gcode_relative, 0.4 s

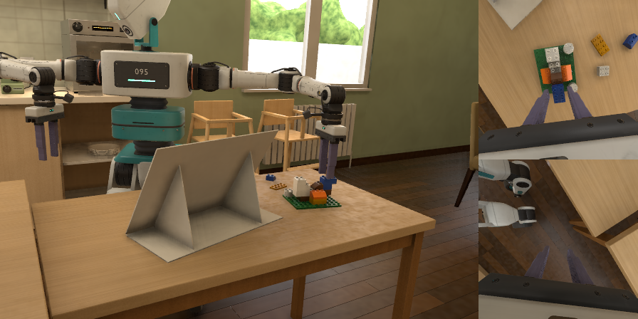R 352 -266 119, 0 0 -100, 97 -22 0, 46. L 344 669 101, 0 0 -100, -96 -29 0, 46. Base. Camera 1671 393 482, -97 -1 -26, -2 100 4

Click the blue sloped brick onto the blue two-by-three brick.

T2 G91 G1 X15.9 Y-77.9 Z21.2 A-0.1 B0.3 C5.5 S56.4
